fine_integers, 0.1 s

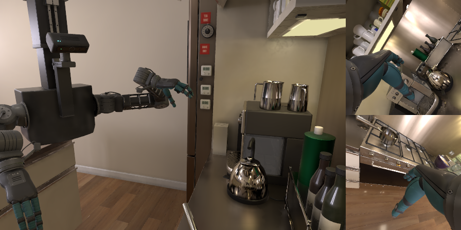R 586 -302 1081, 0 0 -100, 100 0 0, 96, tips 15 -12 123, 21 106 124, 4 106 125, -13 107 122. L 525 367 1314, 42 47 -77, -85 -9 -52, 96, tips 15 9 124, 24 -103 125, 6 -103 126, -10 -40 66. Camera 1249 -414 1509, -69 68 -24, 71 71 0
58600,-30208,108150,-22207,-22218,-3,9600,1495,-1203,12307,2111,10564,12424,395,10632,12533,-1254,10668,12163,52528,36709,131376,-19259,15238,-548,9600,1515,898,12401,2387,-10303,12501,604,-10316,12577,-999,-4005,6559

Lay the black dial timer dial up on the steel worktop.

58625,-30221,108174,-22212,-22222,5,9600,1492,-1200,12307,2113,10562,12425,393,10631,12533,-1256,10666,12164,51920,40587,135457,-18804,13664,-113,9600,1527,953,12417,2381,-10334,12577,607,-10320,12579,-1013,-4005,6623
